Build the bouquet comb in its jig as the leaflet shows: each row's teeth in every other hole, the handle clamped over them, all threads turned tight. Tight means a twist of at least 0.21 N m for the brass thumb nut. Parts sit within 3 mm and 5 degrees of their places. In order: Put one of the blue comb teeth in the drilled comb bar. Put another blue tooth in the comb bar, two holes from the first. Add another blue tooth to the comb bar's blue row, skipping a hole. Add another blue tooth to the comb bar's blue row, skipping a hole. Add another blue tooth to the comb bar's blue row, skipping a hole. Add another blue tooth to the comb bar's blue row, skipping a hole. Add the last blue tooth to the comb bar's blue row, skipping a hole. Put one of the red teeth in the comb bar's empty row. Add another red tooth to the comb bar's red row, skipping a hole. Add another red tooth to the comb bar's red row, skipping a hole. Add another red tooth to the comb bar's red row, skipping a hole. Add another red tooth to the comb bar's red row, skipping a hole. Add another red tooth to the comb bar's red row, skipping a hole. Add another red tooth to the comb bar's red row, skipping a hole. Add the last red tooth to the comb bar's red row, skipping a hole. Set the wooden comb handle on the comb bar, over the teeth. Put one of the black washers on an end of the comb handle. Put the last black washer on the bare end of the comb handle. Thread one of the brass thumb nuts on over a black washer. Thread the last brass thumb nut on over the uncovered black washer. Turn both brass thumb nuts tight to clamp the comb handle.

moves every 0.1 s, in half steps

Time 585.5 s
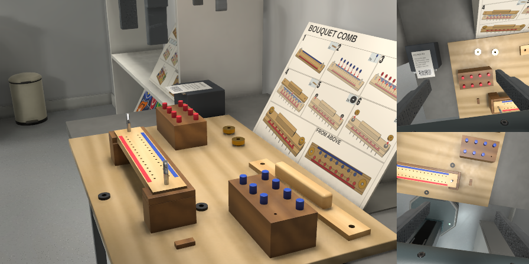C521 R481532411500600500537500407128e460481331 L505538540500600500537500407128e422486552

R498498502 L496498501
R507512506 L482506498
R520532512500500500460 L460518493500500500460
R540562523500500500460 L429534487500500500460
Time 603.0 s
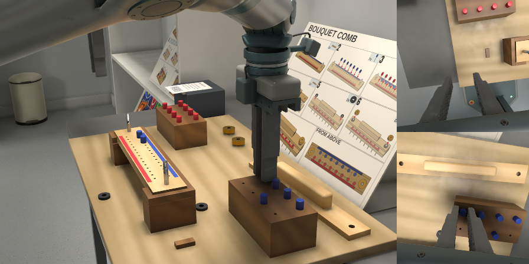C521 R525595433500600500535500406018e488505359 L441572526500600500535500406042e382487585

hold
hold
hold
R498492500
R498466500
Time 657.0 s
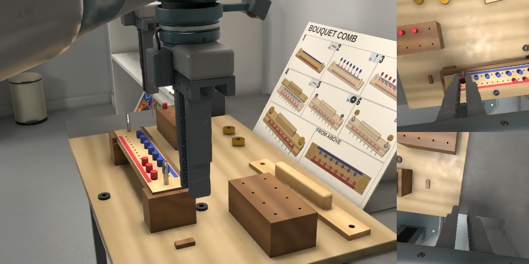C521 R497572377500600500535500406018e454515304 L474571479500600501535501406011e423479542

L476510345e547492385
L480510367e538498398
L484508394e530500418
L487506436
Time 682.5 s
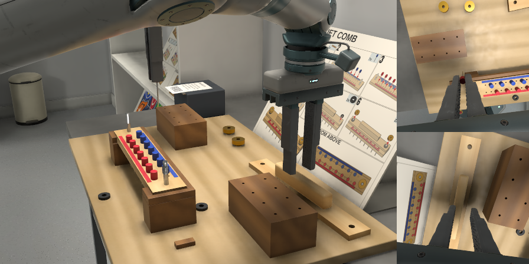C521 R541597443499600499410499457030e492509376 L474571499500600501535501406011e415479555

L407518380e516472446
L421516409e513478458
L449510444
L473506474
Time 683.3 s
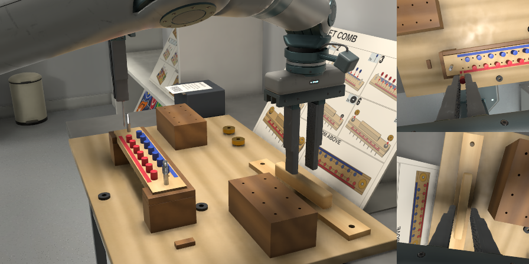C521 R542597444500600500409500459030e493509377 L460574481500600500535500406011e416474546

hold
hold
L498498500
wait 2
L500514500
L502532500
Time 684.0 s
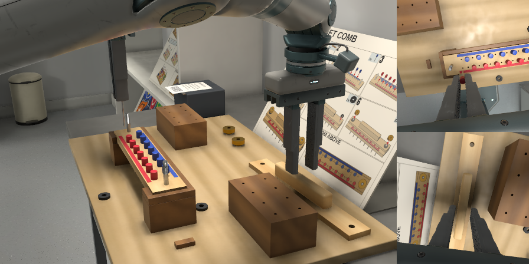C521 R542597444500600500409500459030e493509377 L460574480500600500535500406011e417474546

L502552502
L500562500
L496578499e532536493
L494588499e537538490
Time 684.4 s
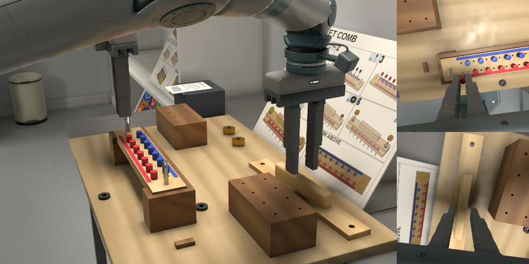C521 R542597444500600500409500459030e493509377 L461584481500600500535500406011e421479546

L494570499
L496540499
hold
hold
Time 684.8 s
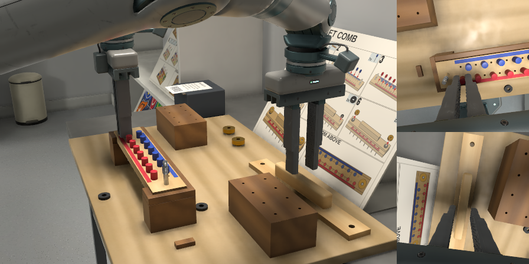C521 R542597444500600500409500459030e493509377 L461593480500600500535500406011e424482544

hold
hold
L498498500500500500510
R496498499 L498498500500500500507
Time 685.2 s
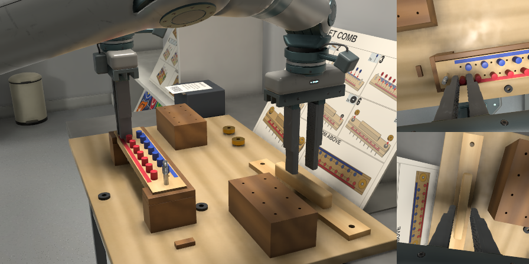C521 R542597444500600500409500459030e493509377 L461593480500600500535500406020e424482544

hold
hold
hold
hold
L498482502
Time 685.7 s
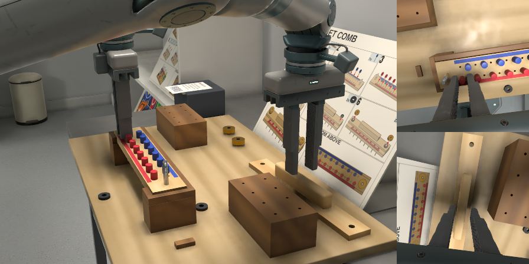C521 R542597444500600500409500459030e493509377 L461593480500600500535500406018e425482544

L498452502
L497412503e464466515
L494374509e447452519
L482370535e430454540
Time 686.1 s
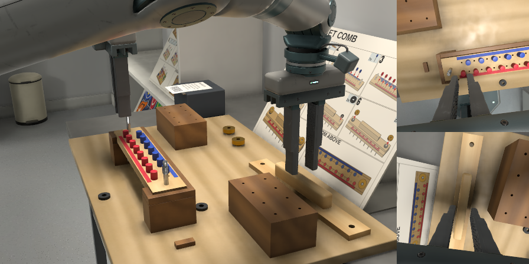C521 R542597444500600500409500459030e493509377 L460579481500600500535500406018e420477546

L463396578e413470573
L448438620e401494606
R497498503500502500500 L438474646e394514622
L434498655e391530626
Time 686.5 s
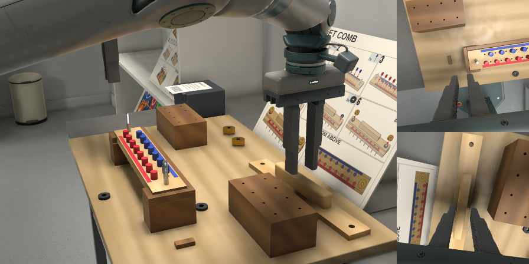C521 R542597444500600500409500459030e493509377 L453568499501600500535499406018e404474560

L431512657e388542621
L436518644e395548606
L448518620e412546585
L461514584e439534556
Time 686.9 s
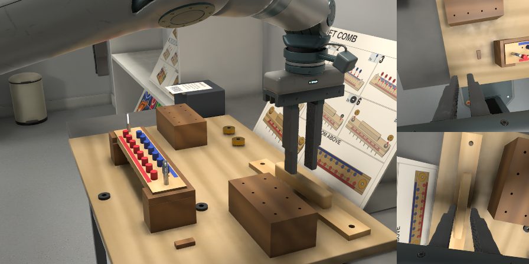C521 R542597444500600500408500460030e493509377 L443571522501600499535499406018e386480578

L477510548
hold
hold
R498498498
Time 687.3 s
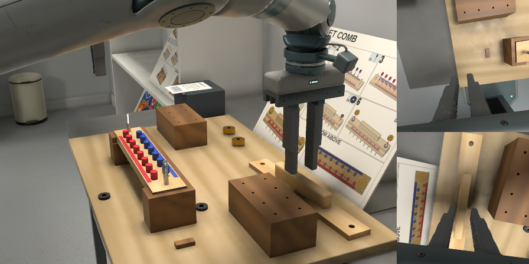C521 R542597444500600500408500460030e493509377 L442572526500600500535500406018e381483582

hold
hold
hold
hold
L498498498
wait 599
R500522498
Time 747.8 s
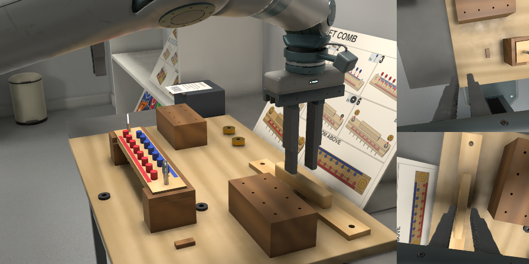C521 R542597444500600500408500460030e493509377 L442572526500600500535500406018e381483582

R503544497500498500500
R503548497
R500534498
hold
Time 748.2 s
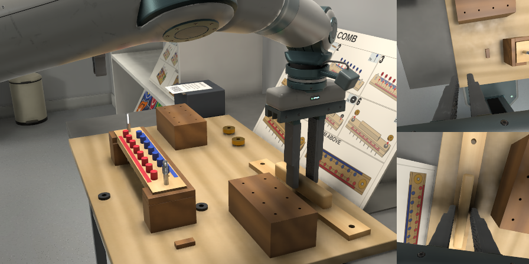C521 R543604444500600500409500459030e494513377 L442572526500600500535500406018e381483582

R498504500
hold
R498500498500500500470
hold
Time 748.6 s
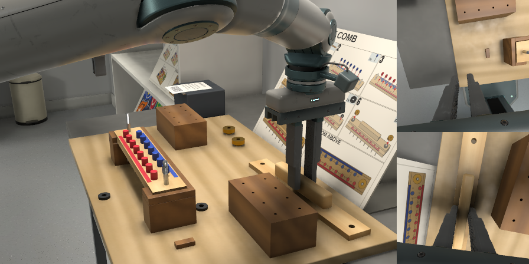C521 R543605444500600500409500459020e494513377 L442572526500600500535500406018e381482582

hold
hold
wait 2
R494468499
R485438501
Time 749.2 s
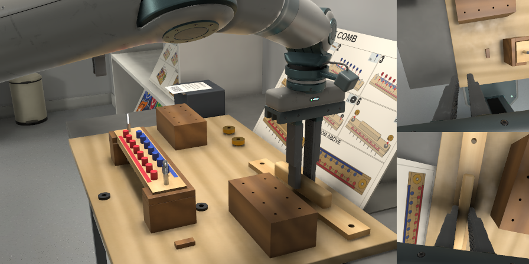C521 R542603443500600499409500459020e494513377 L442572526500600500535500406018e381483582

R453406510500502498500
R412398518
R376406524500504500500e470422479
R357420528e469428481 L498498500
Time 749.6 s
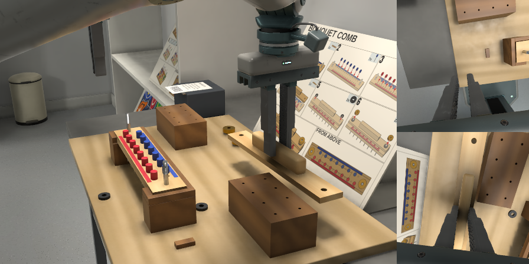C521 R529588446501600500408501460020e490503373 L442572526500600500535500406018e381482582

R344434530500504502500e470432489
R340446531500504502500e470438496
R336454532500504502500e471440504
R334460531502504502500e470442514
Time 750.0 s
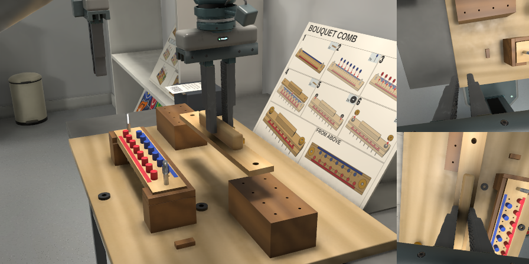C521 R504580452501600500407501462020e485491371 L442572526500600500535500406018e382483582

R332466531502504502500e471444522
R336474530500504502500e472446533
R357484526500504502500e477456538
R385492520e484468535
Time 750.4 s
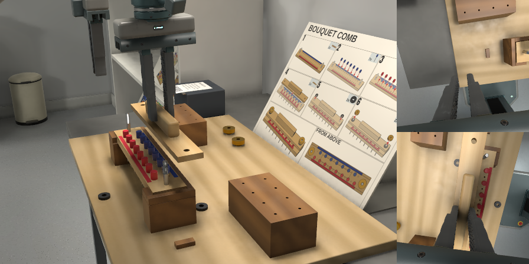C521 R479576456502600500407501464020e480482375 L442572526500600500535500406018e382483582

R428498513e493484525
Re499494514
hold
hold
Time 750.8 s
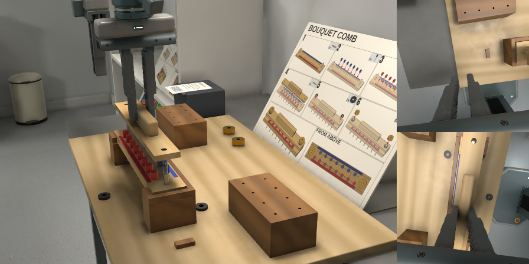C521 R473576458501600500406500465020e478479378 L442572526500600500535500406018e382482582

hold
hold
R498504498
R499510496
R499518496
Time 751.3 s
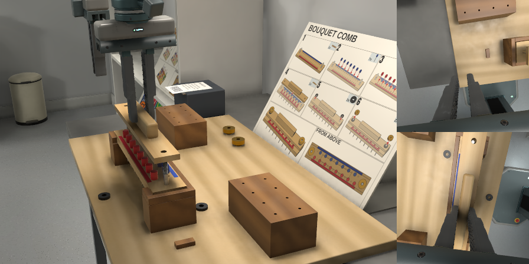C521 R473577458500600500406500465020e479480378 L442572526500600500535500406018e382482582

R499524496
R498536498
R498544498
R498536498
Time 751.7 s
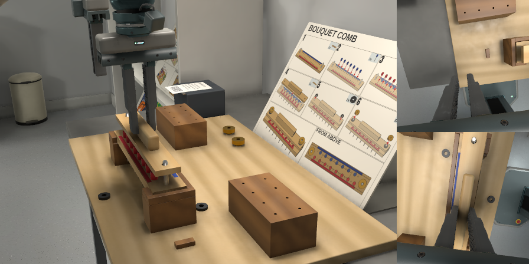C521 R473583457500600500406500465020e480482379 L442572526500600500535500406018e382482582

hold
hold
hold
hold
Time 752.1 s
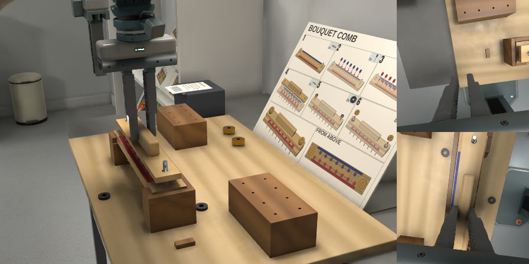C521 R473585457501600500406500465020e481483380 L442572526500600500535500406018e382482582

hold
R498500498
hold
hold
R500500498500500500510
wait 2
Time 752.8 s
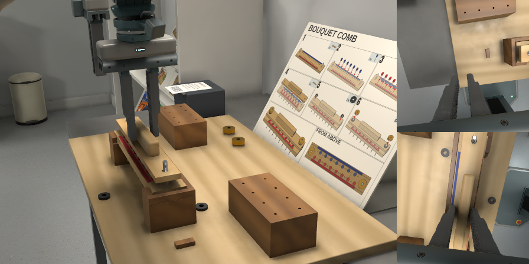C521 R473585457500600500406500465030e482484380 L442572526500600500535500406018e382482582

R498500498
R498484498 L500504482
R497454497e486480491 L504516454
R513438495500516500500e479472483 L510532416500500500514
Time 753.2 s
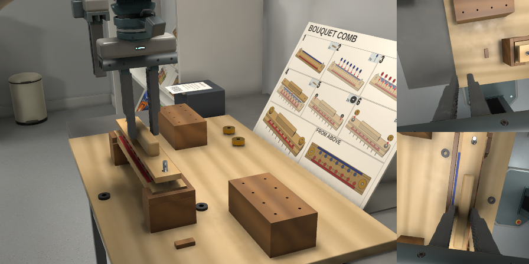C521 R473583457500600500406500465030e481483379 L442573524500600500535500406018e384482581

R537444490500544500500e480474479 L516546381
R560470480500572500503e486484479 L521556355
R573498473500590500500e494494482 L522562343
R573520465500598500500e503508478 L523564339
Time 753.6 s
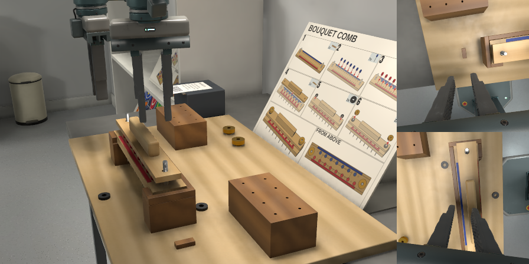C521 R481577455500600500400500496033e478479375 L445581503500600501535501406032e402479567

R569536458500598498500e515528468 L521564339
R560548450500600498500e526552456 L521562337
R555558442500600498500e533570444 L521562337
R547572434500600498500e536586438 L521564337
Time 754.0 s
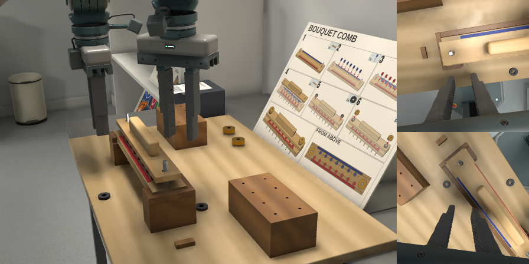C521 R491584448500600500413500550033e481485369 L449592478499600501535501406032e423480544

R540588427500598498500e535596432 L523564339
R530596435500584498500e529588443 L520558353
R519592451500560500500e528588457 L517548375
R508570471500536500500e522574474 L511534412
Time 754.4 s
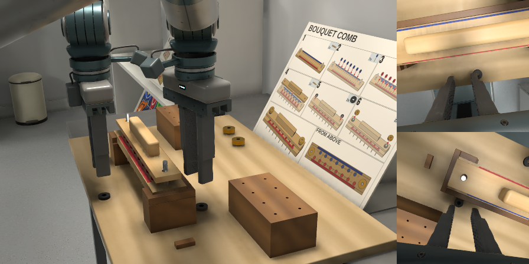C521 R498599437500600500446500584033e486499359 L453602453499600501535501406032e436485520

R501542488e515550487 L506518452
Re507526495 L500506480
hold
hold
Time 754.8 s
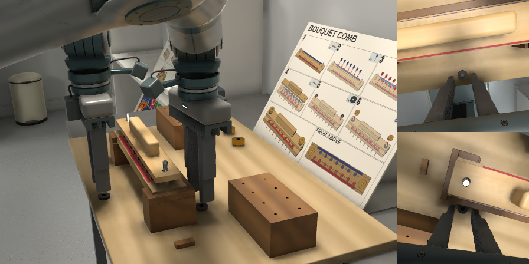C521 R498604435500600500453500588033e487505357 L454604447500600500535500406032e439487515

hold
hold
hold
R498496502
R495496503 L499498504
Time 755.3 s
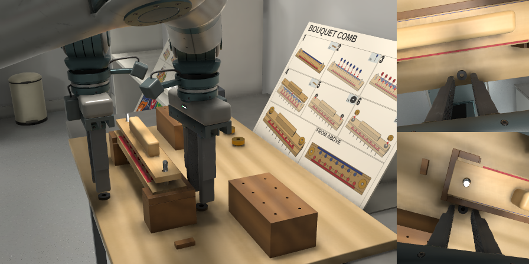C521 R498604435500600500453500588033e487505357 L454604447500600500535500406032e439487515

hold
hold
hold
hold
R500514502 L498516502
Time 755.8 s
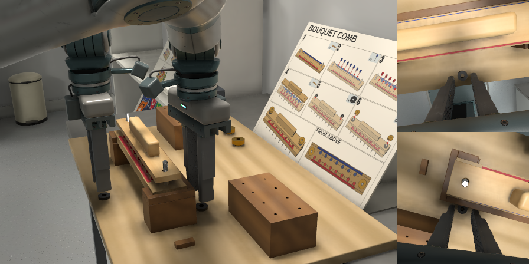C521 R498604435500600500453500588033e487505357 L454604447500600500535500406032e439487515

R502530502 L499532504
R502534502 L499536504
R502526502 L499528504
R498514500
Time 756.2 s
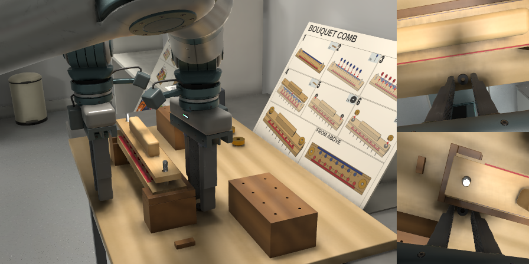C521 R498609436500600500453500588033e489508358 L454609448500600500535500406032e440490514

hold
hold
hold
R498498502498500500467 L498500500500500500468
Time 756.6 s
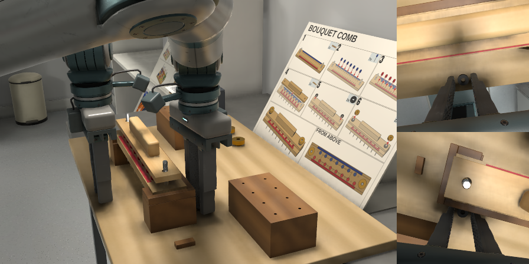C521 R498610435500600500453500588033e489508358 L454610448500600500535500406032e441491514

hold
hold
L498498502
hold
hold
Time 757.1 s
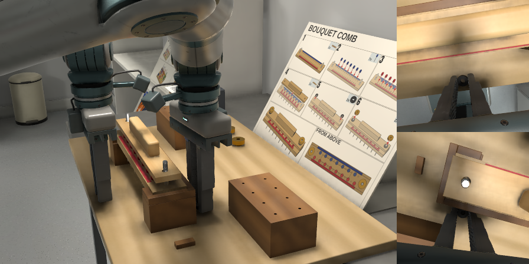C521 R498610435500600499453500588020e489508358 L454610448500600500535500406020e441491514

L497466505e487480512
L494434517e473460531
L491404551
L488394592
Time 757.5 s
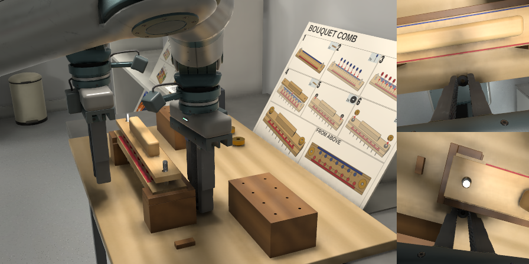C521 R498609435500600500453500588020e489508358 L453600452500600500535500406020e437485518

L496398624
L508406643500500500500e422470645
L528418647e423486637
L544426645e431500620
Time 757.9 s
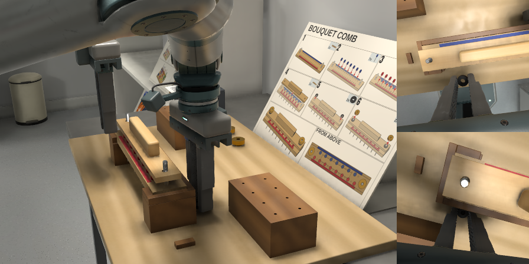C521 R498609436500600499453500588020e489508358 L456585474501600499535499406020e424479540

L553442624e447510593
L553456597
L536474561
L518486530
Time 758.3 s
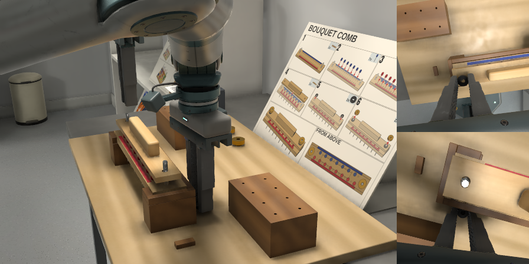C521 R498610436500600499453500588020e489508358 L464578489500600499535499406020e417481553

R498498500 L506494511
hold
hold
hold
R498468502 L486512497
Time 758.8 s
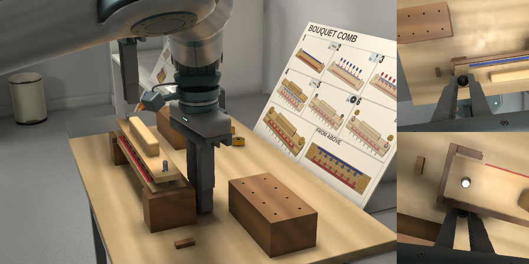C521 R498610435500600499453500588020e489508358 L464578489500600500535500406020e417481554

R496432499 L477524493
R489388496 L475528493
R476362489e464434468 L482524496
R451358471e453430453 L492520498
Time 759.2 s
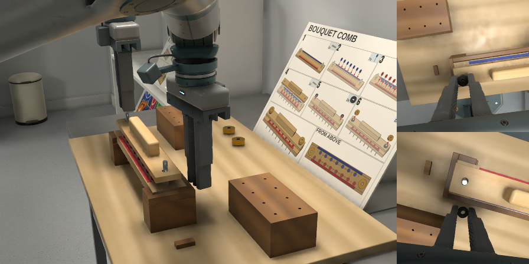C521 R497596435500600500453500588020e485502355 L461582488500600500535500406020e417482554

R428372456500500500500e448438440 L496520501
R415410449e453458441 L498524500
R419446450e462476447 L498528500
R442474465 L498522500
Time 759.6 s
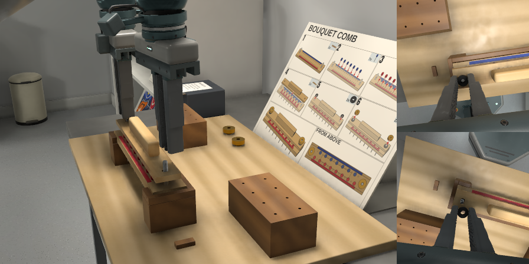C521 R486579428501600500453500588020e477493345 L461585488500600500535500406020e419483554

L498514502
hold
hold
hold
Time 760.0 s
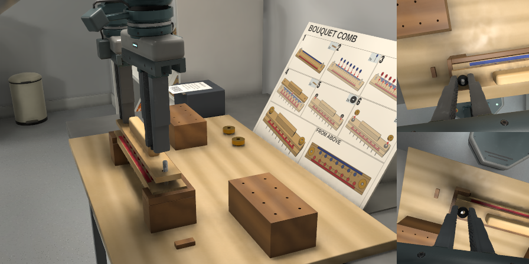C521 R482578425500600500453500588020e476492342 L461587488500600500535500406020e420484554

hold
R507510506
R516522510 L498498502500500500512
R516528510
R511524506
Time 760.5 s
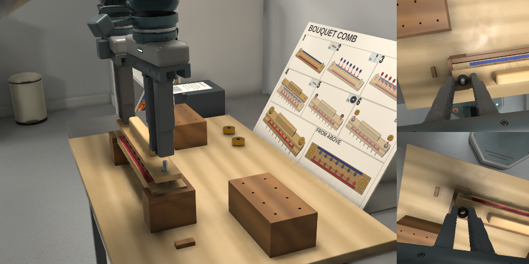C521 R484580426500600500453500588020e477494344 L461587488500600500535500406032e420484554

R503520503
R498518502 L500496500500498500500
R498524502 L517484506500486500500
R498528502 L540474513500468500510e502490490
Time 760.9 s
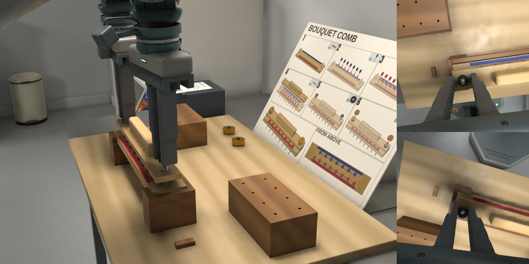C521 R485584426500600500453500588020e478496344 L462587489500600500536500407032e420484554

R498522502 L574476526500440500500e508494483
L602486540500418500500e520502476
L618498552500404500500e528514473
L622506561500398498500e535522473
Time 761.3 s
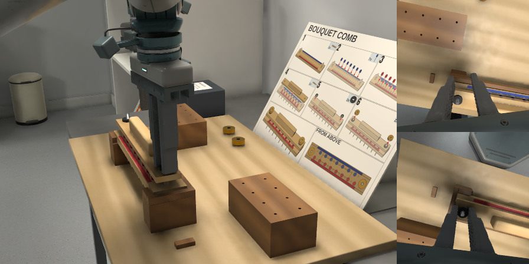C521 R485587426500600500453500588020e479497345 L476584494499600500569500428032e422484550

L620516569500394498500e538528474
L616522576500394498500e542546485
L613528584500394498500e544562495
L608536589500394498500e544580503
